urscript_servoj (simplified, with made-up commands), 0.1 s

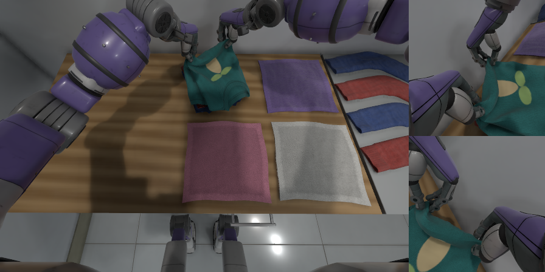R joints 114 30 -107 73 78 -26 18, 675 -70 873, 13 9 -99, 81 56 16, 4, tips 14 41 122, 21 59 126, 5 60 126, -13 53 122. L joints 76 22 -47 90 35 -72 21, 612 47 873, 4 -2 -100, -91 41 -5, 1, tips 19 -42 123, 19 -60 126, 3 -56 125, -13 -51 121. Torso joints 407. Base. Head 0 66. Camera 154 0 1264, 41 0 -91, 0 -100 0
right: servoj([1.9891, 0.5223, -1.8611, 1.2692, 1.3651, -0.4481, 0.3218])
right: rq_move(246)
right: set_thumb([0.014, 0.041, 0.122])
right: set_index([0.021, 0.059, 0.126])
right: set_middle([0.005, 0.060, 0.126])
right: set_ring([-0.013, 0.053, 0.122])
left: servoj([1.3317, 0.3877, -0.8164, 1.5732, 0.6145, -1.2583, 0.3698])
left: rq_move(254)
left: set_thumb([0.019, -0.042, 0.123])
left: set_index([0.019, -0.060, 0.126])
left: set_middle([0.003, -0.056, 0.125])
left: set_ring([-0.013, -0.051, 0.121])
set_torso([0.407])
set_base([0.000, 0.000, 0.0000])
set_head([0.0013, 1.1499])

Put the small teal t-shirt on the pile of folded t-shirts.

right: servoj([1.9584, 0.4860, -1.8536, 1.2038, 1.3915, -0.4324, 0.2771])
right: rq_move(255)
right: set_thumb([0.018, 0.065, 0.111])
right: set_index([0.020, 0.040, 0.118])
right: set_middle([0.005, 0.048, 0.121])
right: set_ring([-0.013, 0.052, 0.122])
left: servoj([1.3305, 0.3773, -0.8214, 1.5200, 0.6144, -1.2256, 0.3448])
left: rq_move(255)
left: set_thumb([0.019, -0.067, 0.111])
left: set_index([0.020, -0.039, 0.117])
left: set_middle([0.004, -0.048, 0.121])
